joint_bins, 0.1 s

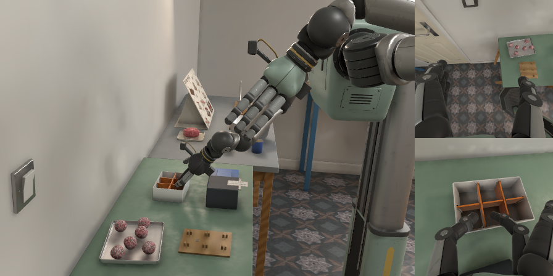R joints 13 41 -62 105 34 -71 135, 514 -257 62, 59 -28 -76, -26 -95 15, 20, tips 0 -19 144, 23 103 128, 0 18 146, -23 103 128. L joints 68 121 -40 143 -64 14 -157, 379 437 495, 60 -5 -80, -22 -97 -11, 126, tips 0 76 145, 23 -74 147, 0 -74 147, -23 -74 147. Torso joints 930. Base. Camera 492 1367 754, -4 -95 -31, -100 3 5

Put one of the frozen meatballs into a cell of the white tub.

125 129 135 134 116 132 127 86 128 125 128 128 128 128 128 131 128 128 128 128 128 128 128 128 128 128 128 255 128 128 128 128 128 128 128 128 128 128 128 128 128 128 128 128
